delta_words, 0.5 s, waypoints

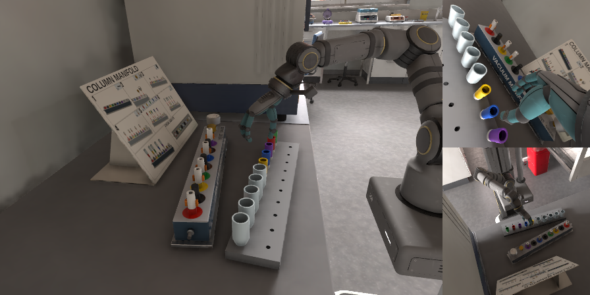R 87 315 694, -1 100 0, -98 -1 -20, 46, tips 13 10 105, 20 69 105, 6 69 105. Base. Camera 431, -2 44 90, 100 4 0

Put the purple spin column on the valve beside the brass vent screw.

R right 32 down 25 away 44 cw 4 tipright 1t500500500i500500500m500500500 B500500500
